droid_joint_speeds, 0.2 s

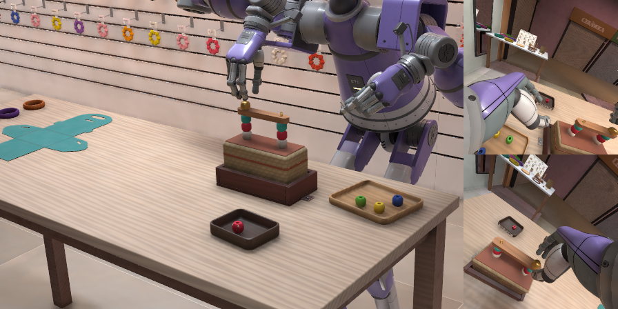R joints 145 23 -91 104 75 -87 82, 533 10 226, 0 0 -100, 100 1 0, 34, tips 15 23 125, 24 72 126, 6 72 125, -10 40 66. L joints 47 56 16 125 73 -70 69, 512 261 226, 30 -76 -57, -93 -37 0, 22, tips 15 -21 124, 15 -73 125, 6 -43 74, -10 -40 66. Torso joints 326. Base. Camera 1856 1077 736, -71 -60 -36, -63 77 -5

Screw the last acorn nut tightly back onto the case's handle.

[0.07, 0.02, 0.23, 0.40, 0.17, -0.03, -0.06, 0.64, 0.000, 0.000, 0.000, 0.000, 0.000, 0.000, 0.000, 0.000, 0.000, 0.000, 0.000, 0.000, 0.00, 0.00, 0.00, 0.00, 0.00, 0.00, 0.00, 0.77, 0.000, 0.000, 0.000, 0.000, 0.000, 0.000, 0.000, 0.000, 0.000, 0.000, 0.000, 0.000, 0.000, 0.000, 0.000, 0.00]
